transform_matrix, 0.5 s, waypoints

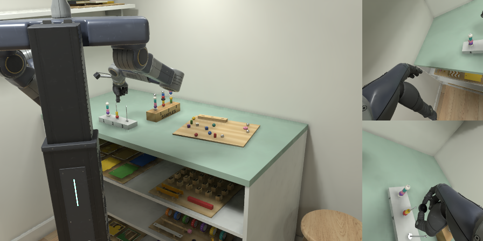R 595 -141 125, 4 0 -100, 100 -2 4, 10, tips 17 29 107, 18 63 108, 7 45 65, -10 43 57, -22 41 52. L 495 182 218, 0 0 -100, -100 0 0, 96, tips 15 12 123, 21 -106 124, 4 -106 125, -13 -107 122, -28 -104 102. Base. Camera -1185 -183 683, 92 -15 -36, -17 -99 -2
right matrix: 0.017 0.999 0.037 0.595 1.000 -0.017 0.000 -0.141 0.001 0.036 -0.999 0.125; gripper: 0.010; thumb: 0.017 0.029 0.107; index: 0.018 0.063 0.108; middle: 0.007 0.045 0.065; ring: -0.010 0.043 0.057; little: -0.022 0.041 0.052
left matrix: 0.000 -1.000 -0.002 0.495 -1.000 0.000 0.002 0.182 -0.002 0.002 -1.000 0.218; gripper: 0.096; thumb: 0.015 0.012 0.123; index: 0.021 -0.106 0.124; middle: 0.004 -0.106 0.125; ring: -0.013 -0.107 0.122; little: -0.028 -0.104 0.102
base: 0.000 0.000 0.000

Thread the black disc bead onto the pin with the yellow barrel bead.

right matrix: 0.017 0.999 0.037 0.597 1.000 -0.017 0.000 -0.129 0.001 0.037 -0.999 0.113; gripper: 0.000; thumb: 0.018 0.031 0.105; index: 0.018 0.059 0.106; middle: 0.007 0.044 0.065
left matrix: -0.001 -1.000 -0.001 0.496 -1.000 0.001 0.001 0.182 -0.001 0.001 -1.000 0.218
